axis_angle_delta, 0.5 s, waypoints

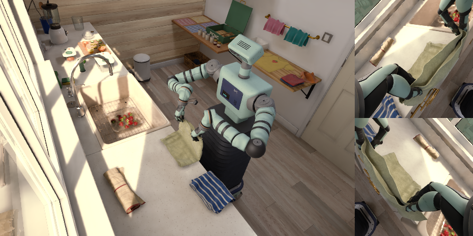R 366 -88 1045, -34 4 -94, 93 16 -33, 0, tips 13 34 106, 19 44 106, 6 43 107. L 368 97 1045, -34 -3 -94, -93 19 32, 0, tips 13 -31 105, 18 -41 105, 6 -41 106. Base. Camera 998 826 2063, -40 -62 -67, -86 50 6

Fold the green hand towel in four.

right position: 2.9 0.0 -2.2; rotation: -0.01 1.00 -0.03 8.6; thumb: 0.2 2.7 -1.1; index: -0.3 -1.8 -0.8; middle: -0.1 -0.9 -0.5
left position: 2.9 0.1 -2.2; rotation: 0.06 1.00 0.06 8.6; thumb: 0.3 -2.4 -1.1; index: -0.2 1.5 -0.8; middle: -0.2 0.8 -0.4
base: 0.0 0.0 0.0
